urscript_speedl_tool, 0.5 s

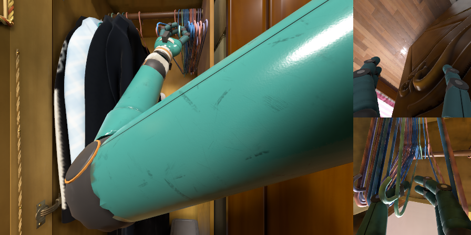R 6 -322 484, 31 -83 46, -95 -24 20, 9, tips 0 -14 146, 12 12 147, -12 12 146. L -444 -175 50, 0 100 0, 75 0 66, 126, tips 0 75 145, 12 -74 147, -12 -74 147. Head -41 0. Camera -56, 0 0 100, 100 0 0

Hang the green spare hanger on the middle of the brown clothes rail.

speedl(in_tool([-0.008, -0.004, 0.003, 0.00, 0.00, 0.00]), a=5) # right
rq_move(238) # right
set_thumb([0.000, 0.000, 0.000]) # right
set_index([0.000, 0.000, 0.000]) # right
set_middle([0.000, 0.000, 0.000]) # right
speedl(in_tool([0.000, 0.000, 0.000, 0.00, 0.00, 0.00]), a=5) # left
rq_move(0) # left
set_thumb([0.000, 0.000, 0.000]) # left
set_index([0.000, 0.000, 0.000]) # left
set_middle([0.000, 0.000, 0.000]) # left
set_head([0.00, 0.00])
